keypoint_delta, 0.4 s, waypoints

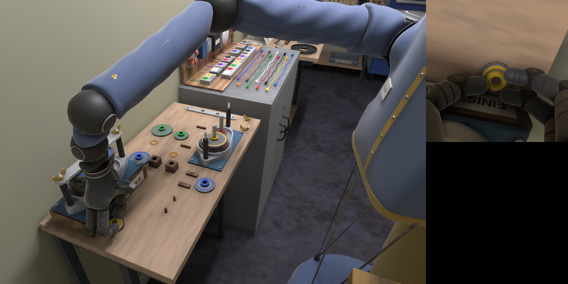R -269 642 520, 0 100 0, -21 0 -98, 17, tips 0 -23 159, 15 17 160, -15 15 161. Base. Camera 656, 0 58 81, 100 0 0

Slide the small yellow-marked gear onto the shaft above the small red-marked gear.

R500493501497500484503500514t500507497i500493497m500495497 B500500500
